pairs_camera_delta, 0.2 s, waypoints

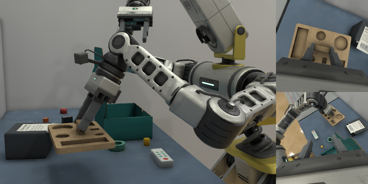R -16 -168 1028, -8 81 -58, -99 -2 11, 61. L -135 73 792, -49 87 -4, -35 -15 93, 44. Base. Camera 329, 0 -99 -16

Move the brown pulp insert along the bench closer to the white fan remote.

R: position x=+0 y=+0 z=+0 | L: position x=+24 y=-1 z=+7 rotation rx=-0.1 ry=+0.4 rz=-0.5 grip=-10 | base forward=+0 left=+0 turn_left=+0.0
